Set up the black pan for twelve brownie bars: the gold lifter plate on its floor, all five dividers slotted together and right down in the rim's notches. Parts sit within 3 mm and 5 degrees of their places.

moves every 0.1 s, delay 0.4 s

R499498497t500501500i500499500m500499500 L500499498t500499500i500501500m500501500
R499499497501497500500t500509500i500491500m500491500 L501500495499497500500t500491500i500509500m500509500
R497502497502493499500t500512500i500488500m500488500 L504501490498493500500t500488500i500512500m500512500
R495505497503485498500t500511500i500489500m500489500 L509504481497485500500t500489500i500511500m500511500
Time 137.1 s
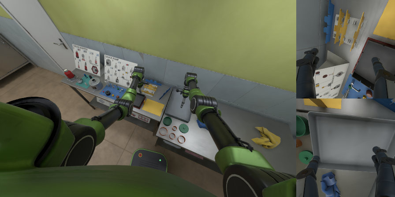C558 R580697369500600500521500598126t500425646i512574647m488574647e571610306 L484693408510588547481548414126t500575645i512426647m488426647e463630312

R492508497504476497500t500510499i500490499m500490499 L513507471495477500500t500489500i500511500m500511500
R490508497505468497500t500511500i500489500m500489500 L517509463493470500500t500489500i500511500m500511500
R488508496506463498500t500511500i500489500m500489500 L519510459492466499500t500489500i500511500m500511500
R488505495506460498500t500512500i500488500m500488500 L519510457492465499500t500489500i500511500m500511500
R488503494505459499500t500511500i500489500m500489500 L518510456492464498500t500489500i500511500m500511500
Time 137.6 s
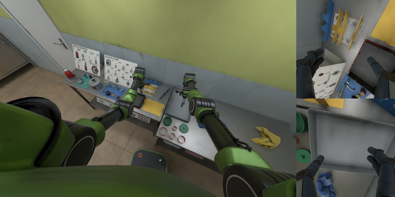C558 R578698369501600503506497600103t500439646i512559647m488559647e568614303 L486695403503589545494545411104t500561646i512440647m488440647e464633309

R488502492504459499500t500511500i500489500m500489500 L518509456491464496500t500489500i500511500m500511500
R488501490503459499500t500512500i500488500m500488500 L517509455491464495500t500489500i500511500m500511500
R488502486502458499500t500512500i500488500m500488500 L517509454492464494500t500489500i500512500m500512500
R489503482502458498500t500512500i500488500m500488500 L517508453493464494500t500488500i500512500m500512500
R488505478501458497500t500512500i500488500m500488500 L517508452494464493500t500488500i500512500m500512500
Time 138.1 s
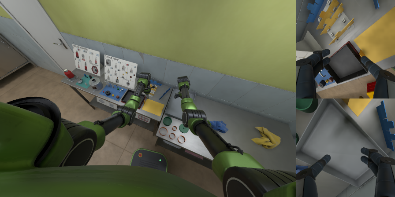C558 R574701368499599511450490586069t500457646i512542647m488542647e561629292 L494699385485594531542534416069t500544646i512457647m488457647e467638300

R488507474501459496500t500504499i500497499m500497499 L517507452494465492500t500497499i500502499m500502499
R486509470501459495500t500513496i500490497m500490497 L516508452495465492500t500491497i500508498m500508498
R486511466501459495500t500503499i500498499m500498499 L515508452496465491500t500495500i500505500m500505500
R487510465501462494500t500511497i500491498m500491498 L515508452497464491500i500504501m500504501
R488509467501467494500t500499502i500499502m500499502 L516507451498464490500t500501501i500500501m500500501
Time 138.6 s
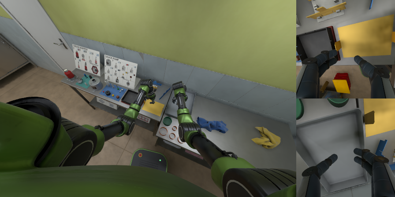C558 R569703361494599511409490540036t500473646i512526647m488526647e557642275 L502703365483598512582521447038t500528646i512473647m488473647e465646287

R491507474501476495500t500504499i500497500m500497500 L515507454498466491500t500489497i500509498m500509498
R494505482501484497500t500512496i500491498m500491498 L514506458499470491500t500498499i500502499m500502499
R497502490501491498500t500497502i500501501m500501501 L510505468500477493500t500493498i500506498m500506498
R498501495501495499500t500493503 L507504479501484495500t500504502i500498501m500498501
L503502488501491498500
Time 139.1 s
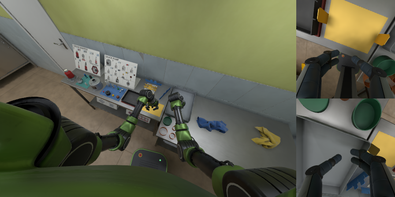C558 R564707348497599510401498488022t500481644i512520646m488520646e555651254 L509707345493600501600507496027t500522645i512478647m488478646e458653267

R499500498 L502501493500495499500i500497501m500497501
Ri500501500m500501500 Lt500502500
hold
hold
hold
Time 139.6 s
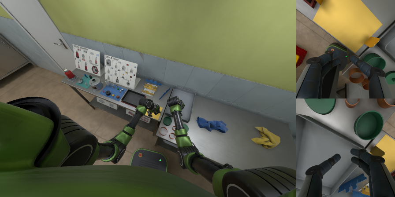C558 R563708346498599510402500480026t500478646i512521647m488521647e556652250 L513708336500600500598500520024t500521646i512480646m488480646e454655257

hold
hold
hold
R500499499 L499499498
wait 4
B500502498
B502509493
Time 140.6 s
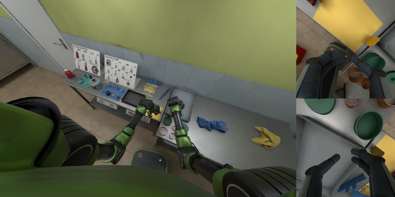C558 R563708345498599511402500480026t500478646i512521647m488521647e556652250 L513708335500600500598500520026t500522645i512479646m488479646e453655256

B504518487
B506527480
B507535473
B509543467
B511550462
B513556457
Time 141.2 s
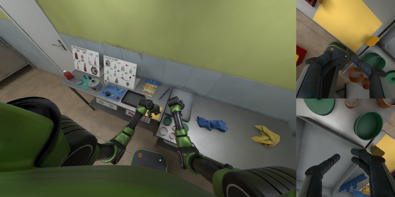C558 R562708346497599511402500480026t500478646i512521647m488521647e552652251 L512708336499600500598501520026t500522645i512479646m488479646e450655258

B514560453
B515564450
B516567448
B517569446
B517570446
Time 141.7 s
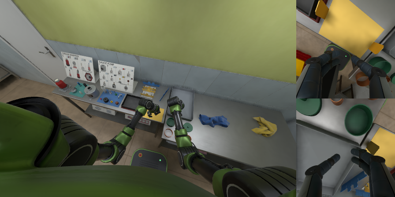C558 R562708346498599511402500480026t500478646i512521647m488521647e553652251 L512708336500600500598500520026t500522645i512479646m488479646e451655259

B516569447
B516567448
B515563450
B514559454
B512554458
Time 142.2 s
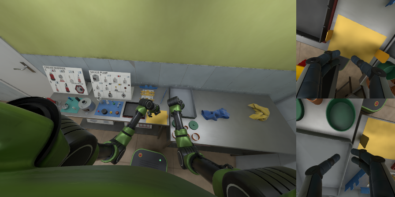C558 R563708346498599511402500480026t500478646i512521647m488521647e553652251 L513708336500600500598500520026t500522645i512479646m488479646e451655259

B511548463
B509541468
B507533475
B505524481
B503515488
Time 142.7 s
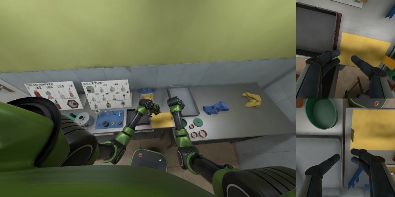C558 R563708345498599510402500480026t500478646i512521647m488521647e555652250 L513708335500600500598500520026t500522645i512479646m488479646e452655258

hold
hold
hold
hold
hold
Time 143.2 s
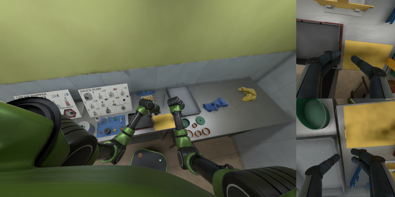C558 R564708345498599510402500480026t500478646i512521647m488521647e557652249 L514708335500600500598500520026t500522645i512479646m488479646e455655256

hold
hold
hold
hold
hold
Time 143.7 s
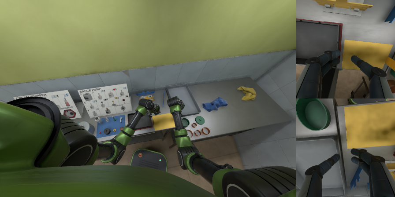C558 R562708345498599511402500480026t500478646i512521647m488521647e555652250 L512708336500600500598500520026t500522645i512479646m488479646e453655257

R501500491 L500499492
R501500484 L500499484
R501500474 L501499475500501500500
R501500469500501500500 L501498471
R501500473 L501499474
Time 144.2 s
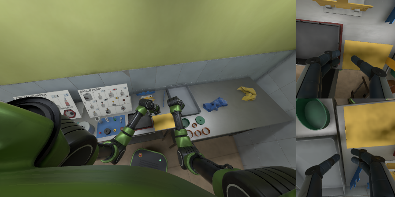C558 R563708345498599511402500480026t500478646i512521647m488521647e555652249 L513708335500600500598500520026t500522645i512479646m488479646e453655256

R501501482 L501499482
R500501491 L501499491
R500501496 L500500496
hold
hold
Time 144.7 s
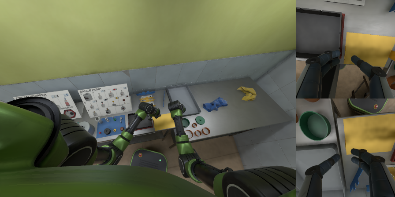C558 R563708336498599511402500481026t500478646i512521647m488521647e557654240 L513708326500600500598500519026t500522645i512479646m488479646e449655250

hold
hold
hold
R500506499t500506500i500495500m500495500 L501507499t500496500i500505500m500505500
R500514499 L501515499
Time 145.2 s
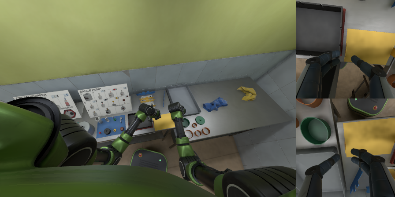C558 R563709334498599510402500481026t500478646i512521647m488521647e557654238 L513708324500600500598500519026t500522645i512479646m488479646e449655248

R500521499t500506500i500495500m500495500 L501523499t500496500
R500523499t500506500i500494500m500494500 L500525498501501499500t500496500i500505500m500505500
R500518499t500506500i500495500m500495500 L500520499t500496500i500505500m500505500
R500511499500500499500t500506500i500494500m500494500 L500513499t500496500i500505500m500505500
R500505498t500506500i500494500m500494500 L500506499500500500500t500496500i500505500m500505500
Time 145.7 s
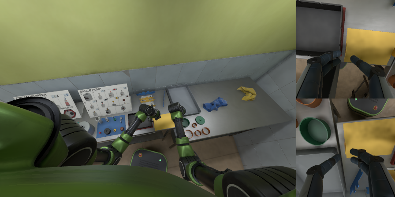C558 R564711334498599510402500481018t500483646i512517647m488517647e557654239 L514711324500600500598500519019t500519645i512483646m488483646e449655249

Rt500506500i500494500m500494500 Lt500496500i500505500m500505500
R500500499500500500500i500494500m500494500 Lt500496500i500505500m500505500
Rt500505497i500496498m500496498 Lt500496500i500505500m500505500
Rt500515491i500489494m500489494 Lt500496500i500500499m500501500
Rt500524485i500483490m500483490 Lt500496500i500499499m500499499
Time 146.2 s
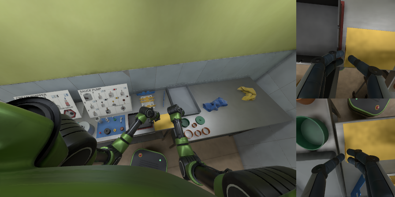C558 R564718334499599510402501481001t500491646i512509647m488509647e557654239 L514718324500600500598500519007t500513645i512489647m488489647e449655249

Rt500525484i500481490m500481490 Lt500496498i500505498m500505498
R499498499 L500498499t500487493i500514495m500514494
R499491499 L500491499t500480487i500521490m500521490
R498482499 L499481499t500478486i500522489m500522489
R494467499t500524486 L495467499m500521489
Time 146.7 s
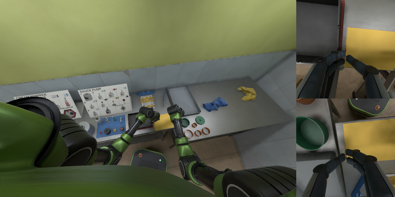C558 R564718334499599510402500481000t500494644i512507646m488506646e557654239 L514718324500600500598500519000t500508645i512491646m488491647e449655249

R486458499499500500500 L487458499
R469461499499500499500 L470462500499500499500
R452473499498500498500 L452474500498500498500
R438486499498500498500 L439488500
R433493499497500498500 L434496500498500498500
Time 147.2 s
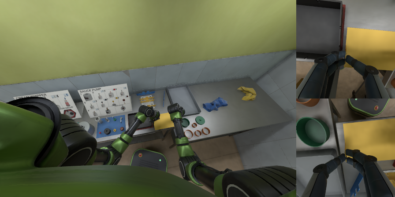C558 R562709334499599510402501481000t500494644i512506646m488506646e556654239 L512709324500600500598500519000t500506644i512494646m488494646e448655247

R432496499497500498500 L433500499498500498500
R433497499497500498500 L434500499497500497500
R433497499497500498500 L434500499
R435497499498500498500 L435500500498500498500
R442498499498500499500 L443501499498500498500
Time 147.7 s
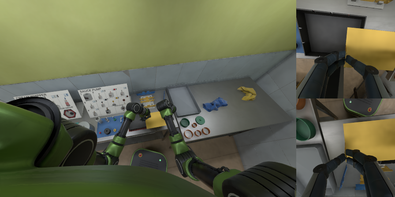C558 R539702333502600507402503481000t500494644i512506646m488506646e551653246 L489703324504600497598497519000t500506644i512494646m488494646e447654239

R452498499498500499500 L453500499
R467498499 L468500499
R479498499 L480499499
R490499498 L490499499
R496499498 L496498499499501500500
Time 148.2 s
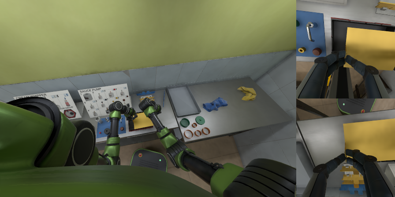C558 R513701333506600504402506481000t500494644i512506646m488506646e540649255 L463704323508600494598493519000t500506644i512494646m488494646e452654238

R499500499
hold
L501499499500500500500
R500499499
hold
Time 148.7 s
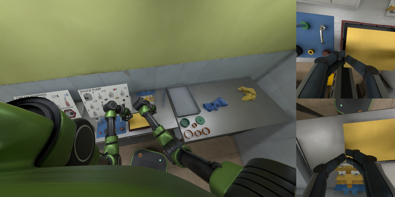C558 R507701333506600503402506481000t500494644i512506646m488506646e537648258 L457704323508599493598494519000t500506644i512494646m488494646e453654239

R501499499 L502499499
R501501500 L501501500
R500503501500500499500 L501504501
R498504501 L499505501501500499500
R497504501 L497504501
R496504500 L496503501
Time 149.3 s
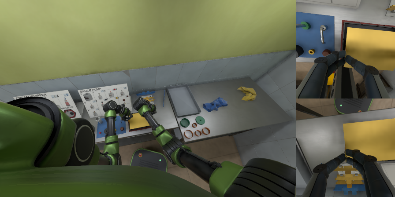C558 R507701333506600503402506481000t500494644i512506646m488506646e537647258 L457704323507599493598494519000t500506644i512494646m488494646e453654239

R496503500 L496502501500500500500
R497504500500499502500 L498502501500500501500
R499505501 L500501500500500502500
R501506501500500503500 L501501500500500503500
R502506501500500503500 L502500501500500503500
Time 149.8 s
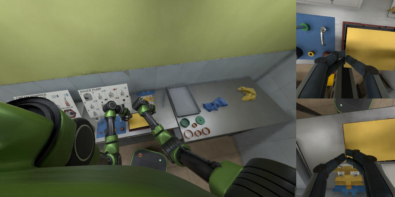C558 R505703334507600503402507481000t500494644i512506646m488506646e535647259 L455706324508599494598493519000t500506644i512494646m488494646e453654240

R503506501500500504500 L503500501499500503500
R503506501500500504500 L503500502
R503505502 L503500502500500502500
R502504502501500502500 L502501502501500501500
R502504501502500501500 L502502501502500501500
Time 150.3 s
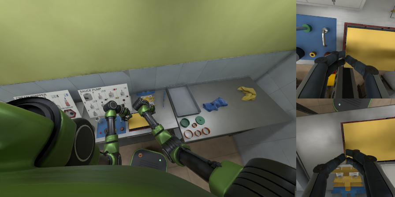C558 R505705334503600502402503481000t500494644i512506646m488506646e536647259 L455707325504600493598497519000t500506644i512494646m488494646e452655241

R502504499504500501500 L502503499504500501500
R502504497505500501500 L503503497505500501500t500479488i500521489
R502504496505500501500 L502504496505500501500
R502505496504500501500 L502504496504500500500
R502506496503500501500 L502505497504500500500
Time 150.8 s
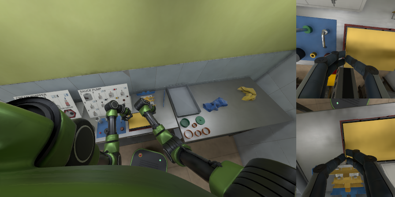C558 R505707335500600504402501481000t500494644i512506646m488506646e537647258 L455708326502600494598499519000t500506644i512494646m488494646e452655240

R502507497 L502506497
R501507497 L502506498
R501507498501500500500 L502506498
R501507499 L502506499
R501506499 L502506499
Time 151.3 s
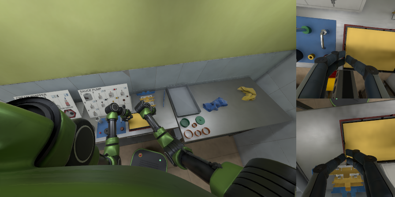C558 R506710334499600509402501481000t500494644i512506646m488506646e539649255 L455711325501600500598499519000t500506644i512494646m488494646e453654236

R501506499 L502506499
R501506499 L501506499
R501507499 L501506499
R501507499 L501506499
R501506500 L501506499
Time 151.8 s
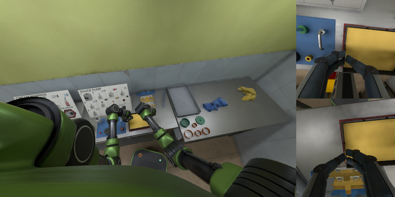C558 R506713334500600510402501481000t500494644i512506646m488506646e539649255 L456714324501600500598499519000t500506644i512494646m488494646e453654236

R501506500 L502506500
hold
hold
L501502499
hold
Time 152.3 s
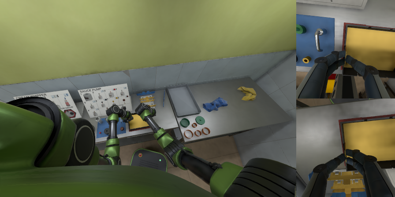C558 R506716334500600510402501481000t500494644i512506646m488506646e538649255 L456717324501600500598499519000t500506644i512494646m488494646e453654236

hold
R500500499t500512494i500490496m500490496 L501501499t500489495i500511495m500511495
R500499499t500499500i500499500m500499500 L501500499t500499500i500501500m500501500
Rt500499500i500501500m500501500 Lt500501500i500499500m500499500
R501499499t500498500i500503500m500503500 L501500499t500503500i500498500m500498500
Rt500498500i500504500m500504500 Lt500504499i500497499m500497499
R502498499t500493500i500508500m500508500 L501498499t500509500i500492500m500492500
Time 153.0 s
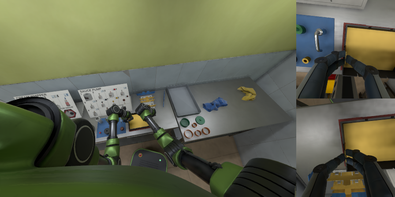C558 R505716334499600510402501481000t500492645i512506646m488506646e538649256 L456717325501600500598499519000t500507644i512493646m488493646e453654237

R501490499t500486499i500512500m500512500 L501491499t500512501i500487500m500487500
R503482501t500489500 L501482501500501501500i500490500m500490500
R509473511501502501500t500494500 L505473512501507503500t500506501i500494500m500494500
R518469523501504502500 L511469526501515505500
R528473538501506503500 L518474542502524508500
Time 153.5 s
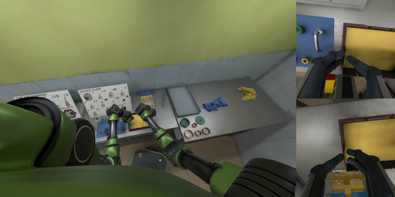C558 R506715334499600510402501481013t500484645i512514646m488514646e538649255 L456716324501600500598499519014t500516644i512485646m488485646e453654236

R535481548501507504500 L523483554503530510500
R540488554501509504500 L526489560505533510500
R541490555502509504500 L526491561506534510500
R541489554502509504500 L526490560507534509500
R541489553502509504500m500501500 L525490559508534509500
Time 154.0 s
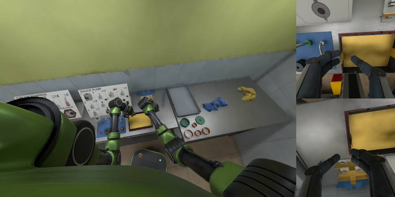C558 R513705345497599511401498487025t500478645i512520646m488520646e540647262 L460706337493600503600507495025t500522645i512479646m488479646e451655250

R541488553502509503500 L525490559509533508500
R540489553502509503500 L525491559510533507500
R536490548503508503500 L525491560510533506500
R531491541502507503500 L525491560511533505500
R522493528502505502500 L524491560512533504500
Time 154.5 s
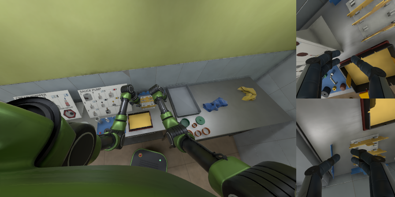C558 R530701369492599513400492500026t500478645i512520646m488521646e542638279 L470702364484597519583524449026t500522645i512479646m488479646e454651276

R514495517 L523491558512533503500
R507497507 L520491553511530502500
R503498503501501500500 L518492545510526501500
L513494532507518500500
R501499499 L509496520505512499500
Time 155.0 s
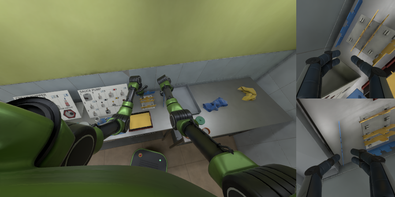C558 R542698385490598516401488509026t500478645i512520646m488521646e545626294 L480699390492591541548539421026t500522645i512479646m488479646e459642296

L504497510
L502498504502503500500
hold
L501499499
hold
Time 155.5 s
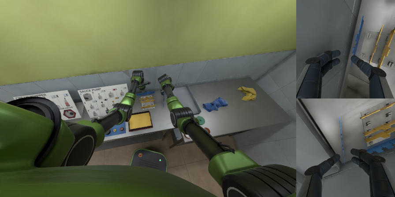C558 R542697387490598517401488510026t500478645i512520646m488521646e546624295 L486697405504587550525548416026t500522645i512479646m488479646e462635307

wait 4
L501498498
hold
hold
hold
L500500499
R501504498e500503502 L500504499e500502503
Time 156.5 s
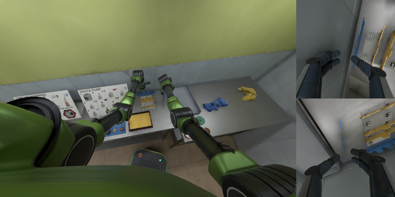C558 R543697387490598517401488510026t500478645i512520646m488521646e546624295 L486697406504586551525548416026t500522645i512479646m488479646e462635307

R501512498e500511502 L500512499e500511503
R501522497e500519503 L500522498e500519503
R500528498e500521504 L500528499e500523503
R500530498e500521504 L500530499e500523503
R500527499e500521504 L500527499e500523503
R500521499e500523502 L500521498e500523503
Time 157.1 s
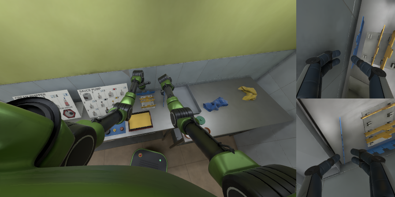C558 R543698387490598517401488510026t500478645i512520646m488521646e546625295 L486697406504586551525548416026t500522645i512479646m488479646e462635307

Re500518502 Le500518502
hold
R501499498 L501499499
hold
hold
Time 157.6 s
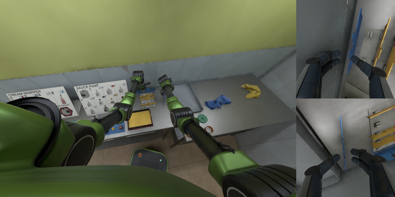C558 R543698387490598517401488510026t500478645i512520646m488521646e546624295 L486697405504586550524548416026t500522645i512479646m488479646e462635307

hold
L501506499500501500500t500496500i500503500m500503500
L501513499i500504500m500504500
L501519500499501500500t500495500i500504500m500504500
L500520501t500499500i500500501m500500501
L500515502t500494498i500504499m500504499
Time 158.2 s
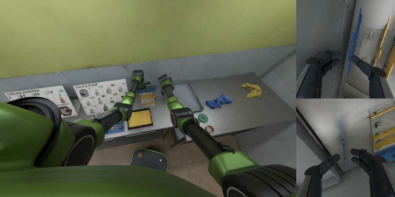C558 R543697387490598517401488510026t500478645i512520646m488521646e546625295 L486697406504586551524548416025t500522645i512479646m488479646e462635307

L500510501t500499500i500502500m500502500
Lt500496499i500504499m500504499
Lt500502501i500501500m500501500
hold
hold
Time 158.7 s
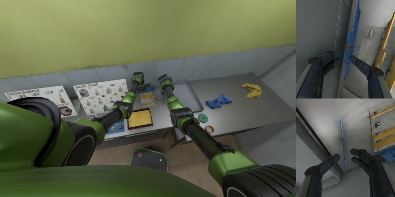C558 R543697387490598517401488510026t500478645i512520646m488521646e546625295 L487704406505587550524547415014t500515644i512484646m488483646e463632310

Lt500496501i500504501m500504501
Lt500496500
Lt500495500i500504500m500505500
Lt500494500i500506500m500506500
Li500506500m500506500
Lt500495500i500505500m500505500
